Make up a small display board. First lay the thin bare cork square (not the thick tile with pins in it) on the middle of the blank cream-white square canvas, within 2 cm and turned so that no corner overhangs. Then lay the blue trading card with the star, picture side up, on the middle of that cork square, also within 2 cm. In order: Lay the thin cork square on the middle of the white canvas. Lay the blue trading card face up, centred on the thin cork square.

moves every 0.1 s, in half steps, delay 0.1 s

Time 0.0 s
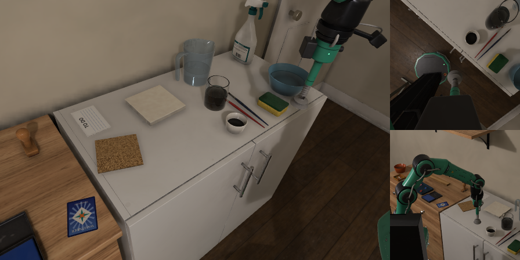C544 R578593376500600499509501600040e599485310

hold
R480502497503500500500
R448506493504500499500
R417510487507500499500
R400514484508500500500
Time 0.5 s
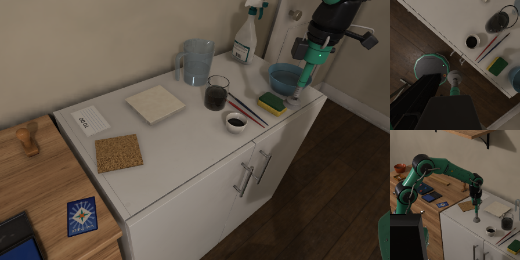C544 R568594375501600502509498600040e596486310

R391516484510500501500
R391516484508500503500
R391516484508500503500
R391516484508500503500
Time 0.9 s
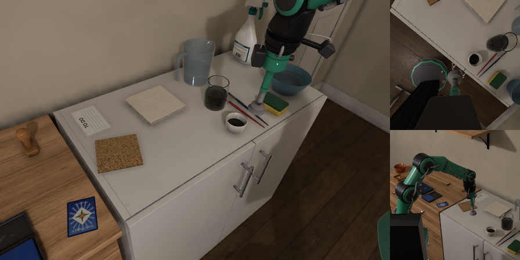C544 R545597371501600509509491599040e586489310

R391516484508500506500
R390514482510500507500
R391514484510500507500
R391514484507498507500
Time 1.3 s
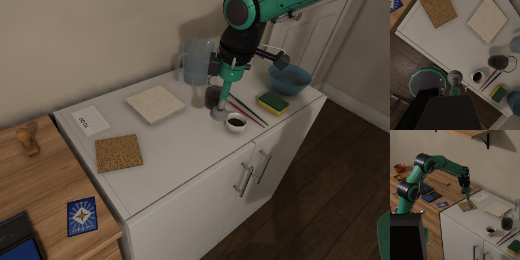C544 R522601368498599516510484598040e575494310

R391514484507498507500
R391514484508500509500
R391514484508500509500
R394514484508498509500
